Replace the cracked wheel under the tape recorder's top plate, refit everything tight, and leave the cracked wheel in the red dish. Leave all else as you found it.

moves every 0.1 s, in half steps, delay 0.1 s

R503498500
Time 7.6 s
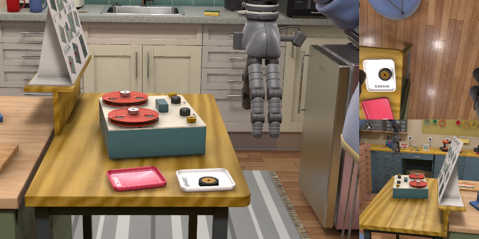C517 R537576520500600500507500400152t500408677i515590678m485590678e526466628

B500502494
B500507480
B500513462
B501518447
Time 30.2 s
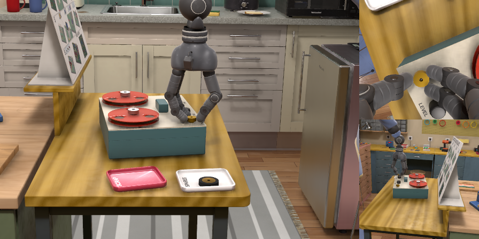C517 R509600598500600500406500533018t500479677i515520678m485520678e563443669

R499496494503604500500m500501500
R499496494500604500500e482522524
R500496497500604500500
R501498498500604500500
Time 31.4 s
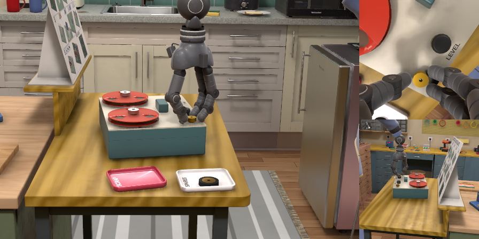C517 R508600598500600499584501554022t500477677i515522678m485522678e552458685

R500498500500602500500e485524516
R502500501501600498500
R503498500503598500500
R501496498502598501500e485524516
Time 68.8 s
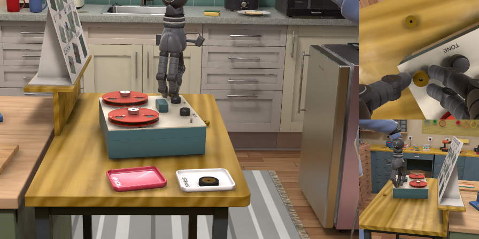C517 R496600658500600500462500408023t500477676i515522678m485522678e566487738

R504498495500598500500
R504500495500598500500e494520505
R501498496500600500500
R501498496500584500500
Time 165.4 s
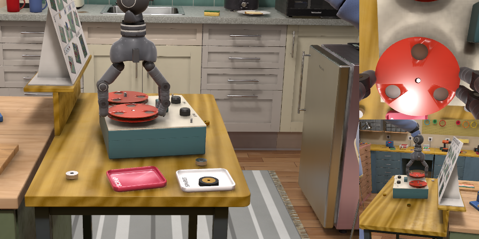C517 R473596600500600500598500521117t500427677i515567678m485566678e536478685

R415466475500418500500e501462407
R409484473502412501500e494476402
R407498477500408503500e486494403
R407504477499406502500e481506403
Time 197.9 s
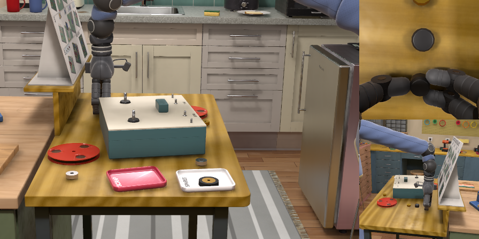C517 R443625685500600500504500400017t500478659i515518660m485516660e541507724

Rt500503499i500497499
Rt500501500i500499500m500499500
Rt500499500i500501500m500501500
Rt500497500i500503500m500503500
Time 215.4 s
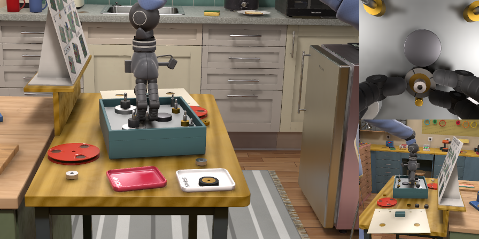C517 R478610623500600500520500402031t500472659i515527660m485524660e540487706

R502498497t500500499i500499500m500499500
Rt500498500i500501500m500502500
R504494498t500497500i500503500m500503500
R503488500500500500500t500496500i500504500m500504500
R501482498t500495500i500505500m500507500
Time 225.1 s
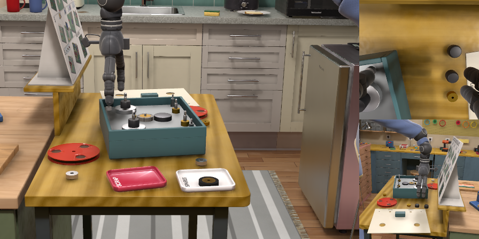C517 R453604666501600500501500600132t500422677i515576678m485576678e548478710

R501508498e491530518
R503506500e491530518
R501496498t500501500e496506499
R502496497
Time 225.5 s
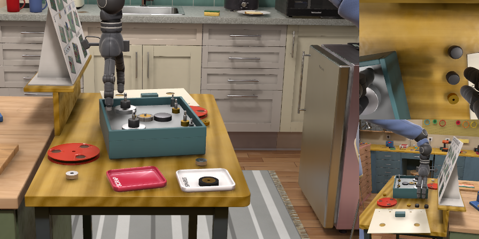C517 R453605666500600499502501600133t500421676i515576678m485576678e547482713

R502496494502500501500
hold
hold
hold
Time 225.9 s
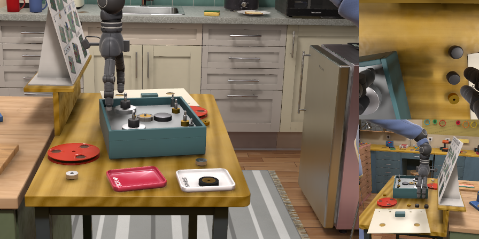C517 R453605666500600500502500600132t500422676i515576678m485576678e548481713

hold
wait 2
R501500498
R502500497e491520508
R504500488e489526511
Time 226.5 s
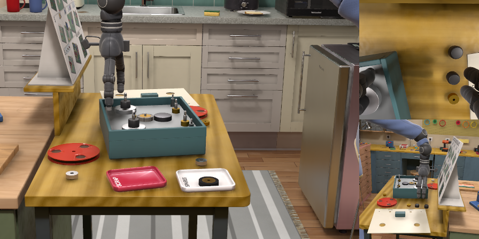C517 R453605666500600500502500600132t500422676i515576678m485576678e548481713

R504500478e486524505
R506500472e486516495
R508500470
R508500470
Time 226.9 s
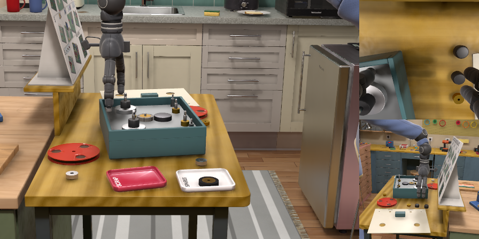C517 R453605663500600499502501600132t500422676i515576678m485576678e546484714

R509500472t500501501
R509500472
R511500473
R511500473
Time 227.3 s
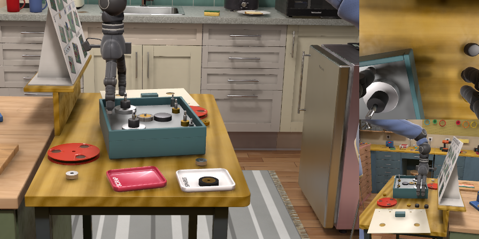C517 R455605657500600499502501600132t500421677i515576678m485576678e545484713

R512498474
R515498474
R515498474
R517500475
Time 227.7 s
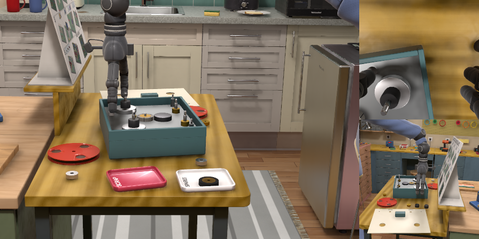C517 R457605652500600499502501600131t500422677i515576678m485576678e545484711

R517500475
R518498476t500500499
R518498476
R516498479
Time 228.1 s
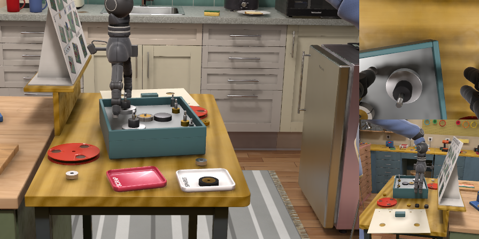C517 R460605648500600499502501600131t500423677i515576678m485576678e545484711

R512498481
R509498489
hold
hold
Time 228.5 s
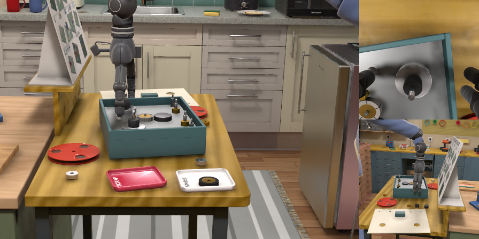C517 R463605644500600500502500600131t500422676i515576678m485576678e545483710

hold
hold
Rt500500501
R502492497
R502478497
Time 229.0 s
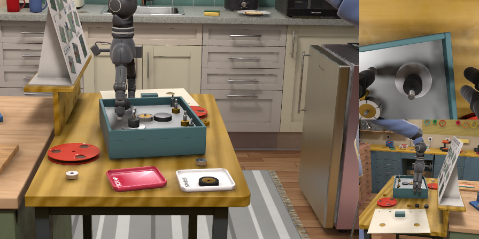C517 R463605644500600500502500600132t500422676i515576678m485576678e545483710

R501464498
R500452497
R502460497
R501478496
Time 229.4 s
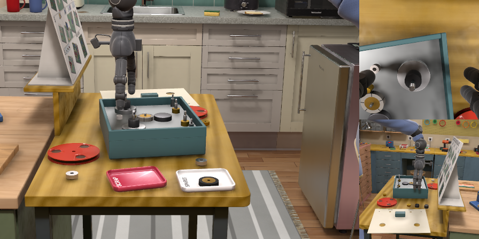C517 R463599644500600500502500600131t500422677i515576678m485576678e546480710

hold
R501498498
hold
hold
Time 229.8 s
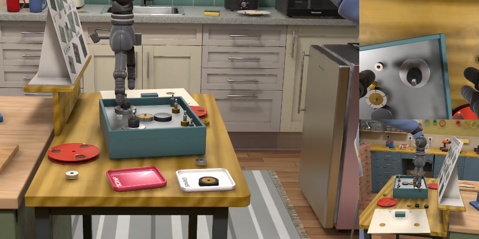C517 R462597644500600500502500600131t500422677i515576678m485576678e547479709

hold
R502496497
hold
R501496498
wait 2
R502476497t500504500i500496500m500496500
R502456497500504500500t500512500i500488500m500488500e509480492
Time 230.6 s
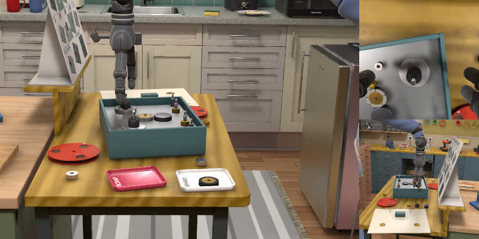C517 R463596644500600500502500600131t500422677i515576678m485576678e547479709

R507450490500530500500i500488500e509482495
R512458484500560500500t500508500i500488500m500488500
R513472480500582500500t500505500i500488500m500488500
R514482478500592500500t500504500i500488500m500488500
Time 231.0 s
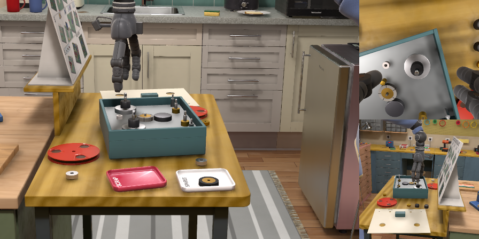C517 R464588643500600500523500597108t500433677i515564678m485564678e549475709

R517490475501594498500t500506499i500488500m500488500
R518492473501596498500t500508500i500488497m500488497e486520502
R519494475503596500500t500509500i500488492m500488492e489518501
R519494475502594501500t500509500i500488487m500488486e489520504
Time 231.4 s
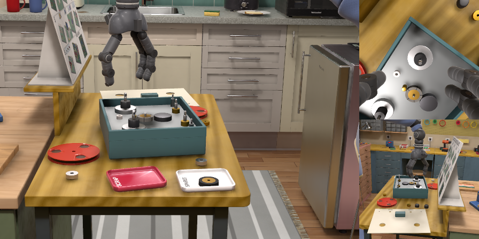C517 R467586639500600500579500562087t500440677i515549677m485549678e548479711

R519496475500592500500t500509500i500489485m500489485e488524506
R517498478500592500500t500511493i500496493m500496493e486524505
R515498477500590500500t500512488i500497495m500497495e485524503
R517498475500588500500t500512484m500499498e486522502
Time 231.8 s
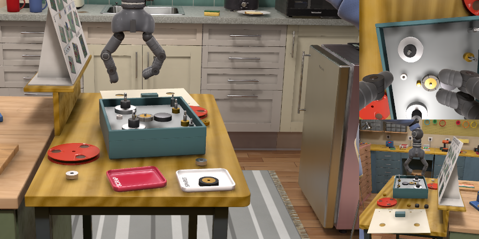C517 R470585634500600500600500498060t500452676i515535662m485535662e546483712

R518500476500586500500t500509494e499496492
R517502478500586500500t500502504i500497499m500497499e500492490
R517502478500590500500t500498503i500500499m500501500e492506497
R517510478500590500500t500501494i500501500m500501500e485524503
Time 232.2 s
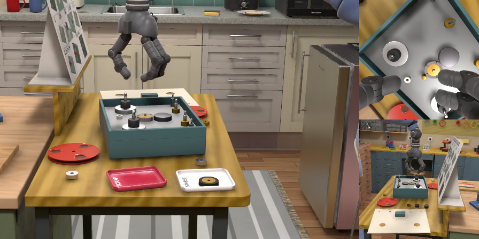C517 R474585630500600500580500439047t500464665i515533660m485533660e545483711

R515512481500586500500t500501496i500500499m500500499e490516500
R513522480500572500500t500499497i500501500m500501500e500490487
R517540475500548500500t500500497e505472476
R517554478500524500500e502474474
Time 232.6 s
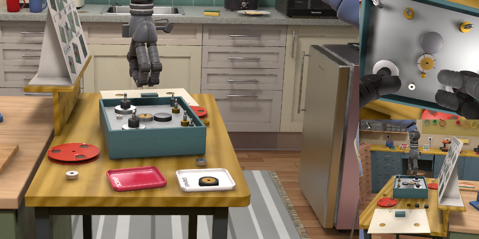C517 R476589626500600500531500405047t500464662i515533659m485533660e544484710

R511552489e498490486
R504536495t500501499e494504498
R501518498e495510504
Re498508506
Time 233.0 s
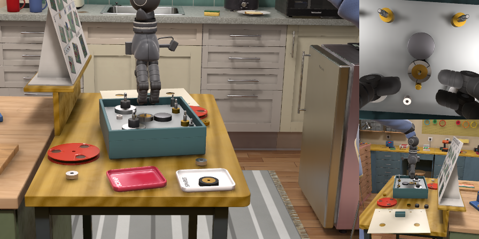C517 R478599623500600501520501402047t500464659i515534660m485534660e544480705

hold
hold
R502512497500500500500t500500501
R502530497t500502500i500498500m500498500
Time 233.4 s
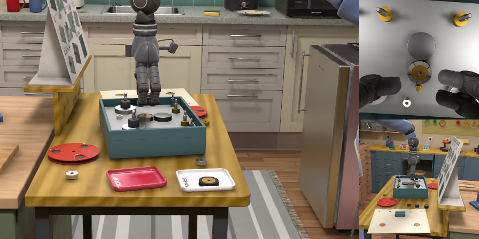C517 R478600623500600500520500402047t500465658i515534660m485534660e543481705

R502538497t500500501i500500501m500499500
R502536497t500501500i500498500m500498500
R502528497i500499500m500499500e490518503
R502518497e494510501
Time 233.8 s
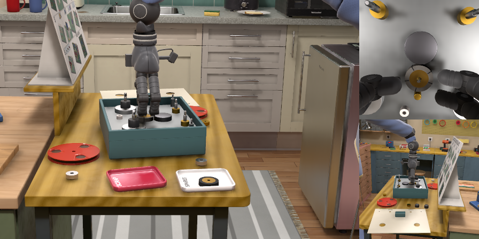C517 R479607623500600500520500402045t500465659i515533660m485533660e541485706

R502506497
hold
hold
Rt500506499i500495500m500495500
R501498498
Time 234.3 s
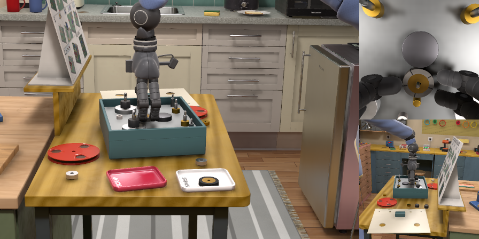C517 R479610623500600500520500402044t500466659i515532660m485532660e540486706

Ri500495500m500495500
Rt500499500i500495500m500495500
Ri500495500m500495500
Ri500495500m500495500
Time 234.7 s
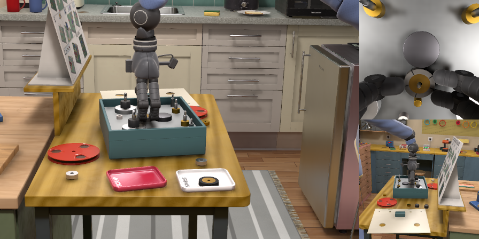C517 R479610623500600500520500402034t500470659i515527660m485526660e540486706

Rt500502500i500500499m500501500
Rt500505498i500500499m500500499
hold
Rt500505499i500497499m500497499
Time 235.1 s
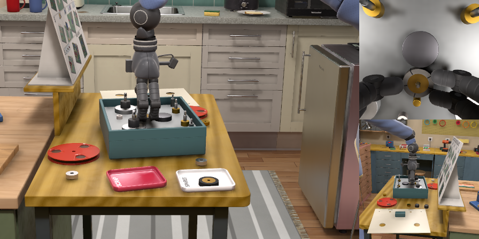C517 R479610623500600500520500402034t500469658i515525660m485525660e540486706

hold
Rm500496499
Ri500496499
R502488497
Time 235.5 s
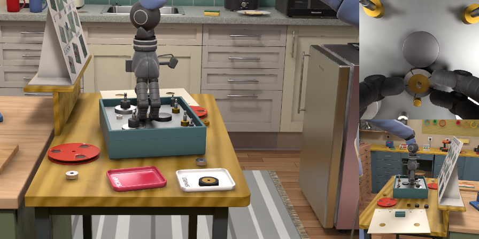C517 R479610623500600500520500402033t500470658i515525660m485525660e540486706

R501464498t500506498i500495499m500495498
R500436490
R501414476500496500500e518458483
R501420450500482500500e509454459
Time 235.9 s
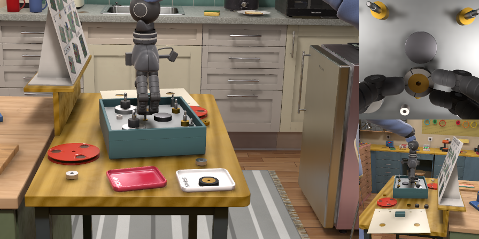C517 R478603622500600500520500402033t500470659i515525660m485525660e542483705

R498444420500462500500e493462434
R497472399501446498500e476476416
R496488391500440500500e472484408
R497496389500440500500e473488407
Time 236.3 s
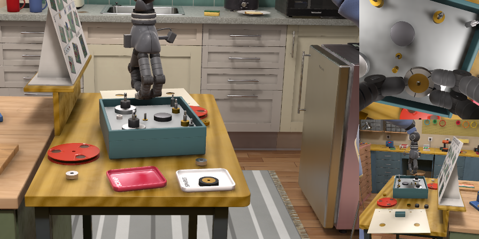C517 R478591608500600500543500410033t500470659i515525660m485525660e542474693

R500498389500442500500e476492406
R498496388499442502500e479492406
R497496389499442502500e483492404
R497498389499442502500e487494402
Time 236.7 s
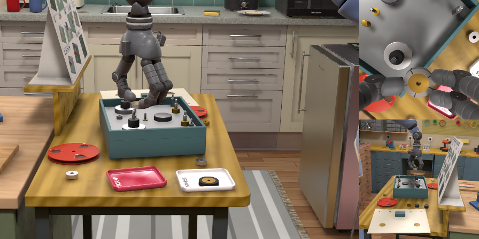C517 R477591585500600500577500436033t500470659i515525660m485525660e537471672

R497498389500442500500e490496399
R498510395498440499500e490502401
R499530403497442500500
R499556426499442502500
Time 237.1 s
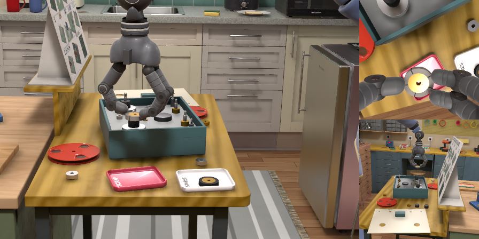C517 R477592562501600501597499475033t500470659i515525660m485525660e535469650

R500576457499442502500
R502578481499446502500
R500562497497454500500
R502536501497468500500
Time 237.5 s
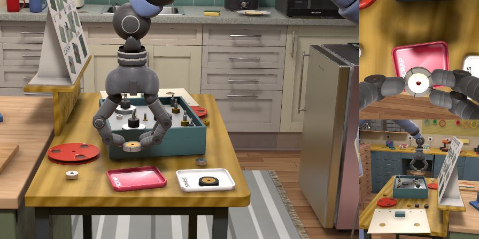C517 R476606551501600501599499516033t500470659i515525660m485525660e532475638

R503514502499486502500
hold
hold
R501498498500500500500
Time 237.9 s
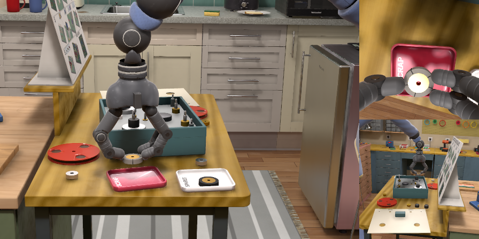C517 R476611551500600500595500530033t500470659i515525660m485525660e531476637

hold
hold
hold
hold
R503498500e501500496
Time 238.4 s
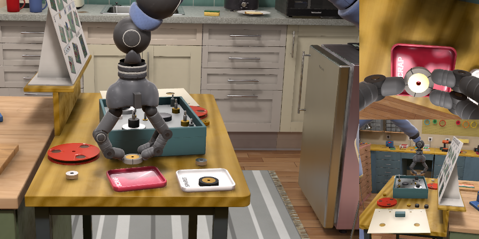C517 R476611551500600500595500530033t500470659i515525660m485525660e531476637

hold
hold
hold
R508512499
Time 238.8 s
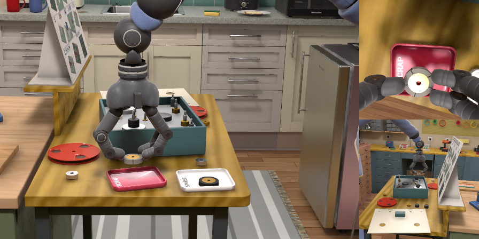C517 R476611551500600500595500530033t500470659i515525660m485525660e531476637

R514526498
R512534497
R507532498
R506526499
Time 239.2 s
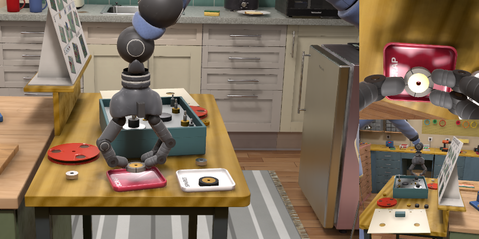C517 R478617551500600500595500530033t500470659i515525660m485525660e530478637

R503518500
R501508498
hold
Rt500507497i500495498
